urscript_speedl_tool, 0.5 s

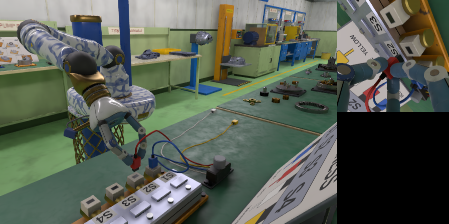R -78 270 449, 53 72 -46, 33 32 89, 11, tips 0 -16 146, 4 3 140, -16 10 146. Base. Camera 376, 0 34 94, 100 -1 0

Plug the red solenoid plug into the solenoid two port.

speedl(in_tool([0.007, 0.005, 0.002, 0.05, -0.09, -0.01]), a=5)
rq_move(254)
set_thumb([0.000, -0.005, 0.002])
set_index([0.005, 0.000, 0.002])
set_middle([-0.005, 0.011, 0.005])
set_base([0.000, 0.000, 0.000])
